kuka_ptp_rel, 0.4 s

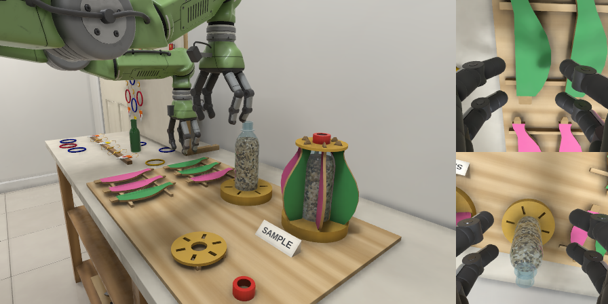R joints -8 -16 91 41 114 155 27, 495 -144 973, 0 0 -100, -8 100 0, 69, tips 18 -43 147, 18 42 147, -18 43 147, -18 -43 147. L joints -7 20 48 23 36 -111 123, 611 131 830, 0 0 -100, -18 -98 0, 49, tips 18 33 146, 18 -32 147, -18 -32 147, -18 33 147. Torso joints 712. Base. Camera 35 -583 1066, 71 65 -27, 67 -74 1

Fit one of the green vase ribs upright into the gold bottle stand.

R: PTP_REL {A1 0.02, A2 0.03, A3 -0.14, A4 0.06, A5 0.08, A6 -0.09, A7 0.06}
R: GRIP(34.9)
R: SET_thumb({thumb_x 0.0, thumb_y 16.4, thumb_z 0.1})
R: SET_index({index_x 0.0, index_y -15.6, index_z 0.1})
R: SET_middle({middle_x 0.0, middle_y -15.4, middle_z 0.1})
R: SET_ring({ring_x 0.0, ring_y 15.4, ring_z 0.1})
L: PTP_REL {A1 -0.01, A2 2.07, A3 -5.34, A4 -0.47, A5 -2.59, A6 5.25, A7 -2.59}
L: GRIP(49.5)
